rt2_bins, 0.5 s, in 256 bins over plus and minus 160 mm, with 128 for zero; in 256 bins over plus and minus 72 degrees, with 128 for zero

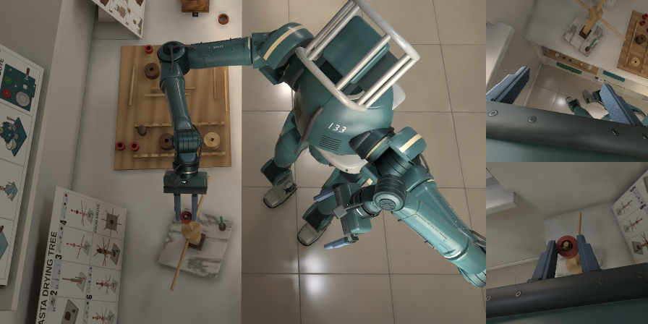R 552 -41 358, 52 57 -63, 75 -67 1, 31. L 313 218 475, 46 -27 -85, -52 -85 -1, 110. Base. Camera 652 295 1614, -24 -26 -94, -76 65 1

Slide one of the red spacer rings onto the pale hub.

0 128 128 60 129 128 128 255 128 128 128 128 128 128 0 128 128 128
